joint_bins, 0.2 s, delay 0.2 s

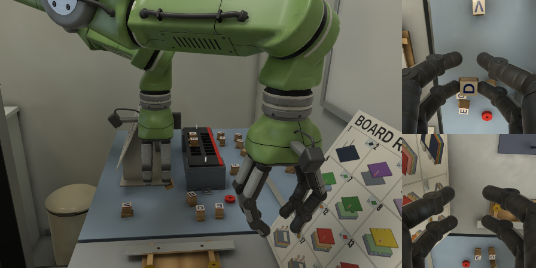R joints 32 30 35 26 144 109 -70, 555 -503 162, 0 -2 -100, -100 -6 0, 28, tips 18 -22 146, 18 22 146, -18 22 146, -18 -22 146. L joints -55 30 23 32 33 -103 -3, 389 -251 103, -1 0 -100, 0 100 0, 14, tips 18 15 147, 18 -15 146, -18 -17 147, -18 17 147. Torso joints 830. Base. Camera 405 -883 434, 11 93 -36, 99 -11 2

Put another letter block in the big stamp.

111 89 146 151 130 114 97 57 128 128 128 128 128 128 128 128 128 128 128 128 142 150 113 116 126 131 98 29 128 128 128 128 128 128 128 128 128 128 128 128 128 128 128 128
